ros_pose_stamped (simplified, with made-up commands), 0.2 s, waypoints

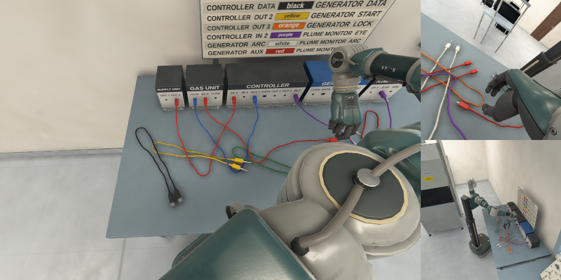R 122 -590 899, -11 -8 -99, -82 58 5, 24, tips 15 27 124, 24 66 125, 6 66 125, -10 41 66, -22 39 59. Base. Head -37 60. Camera 103 -47 1439, 39 -30 -87, -61 -79 0
pose: {position: {x: 0.1218, y: -0.5896, z: 0.8989}, orientation: {x: 0.460, y: -0.885, z: 0.008, w: 0.066}}
gripper: {position: 0.0237}
thumb: {thumb_x: 0.0150, thumb_y: 0.0273, thumb_z: 0.1241}
index: {index_x: 0.0239, index_y: 0.0657, index_z: 0.1249}
middle: {middle_x: 0.0059, middle_y: 0.0663, middle_z: 0.1251}
ring: {ring_x: -0.0101, ring_y: 0.0406, ring_z: 0.0657}
little: {little_x: -0.0217, little_y: 0.0385, little_z: 0.0593}
base: {forward: 0.0000, left: 0.0000, turn_left: 0.000}
head: {pan: -0.653, tilt: 1.052}

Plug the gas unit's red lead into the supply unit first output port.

pose: {position: {x: 0.1221, y: -0.5891, z: 0.8989}, orientation: {x: 0.460, y: -0.885, z: 0.008, w: 0.066}}
gripper: {position: 0.0236}
thumb: {thumb_x: 0.0152, thumb_y: 0.0266, thumb_z: 0.1241}
index: {index_x: 0.0237, index_y: 0.0660, index_z: 0.1249}
middle: {middle_x: 0.0063, middle_y: 0.0667, middle_z: 0.1250}
ring: {ring_x: -0.0102, ring_y: 0.0407, ring_z: 0.0649}
little: {little_x: -0.0211, little_y: 0.0386, little_z: 0.0587}
base: {forward: 0.0016, left: -0.0198, turn_left: 0.000}
head: {pan: -0.652, tilt: 1.051}
